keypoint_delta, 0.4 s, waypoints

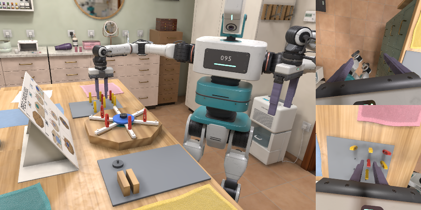R -297 506 1314, 1 100 0, 92 -1 39, 34. L 468 335 833, 0 100 -1, -76 0 -65, 115. Base. Camera 1442, 2 38 92, 100 -5 0

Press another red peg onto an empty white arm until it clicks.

R500500500531499513469500486 L501500500499500502501499500 B500500500
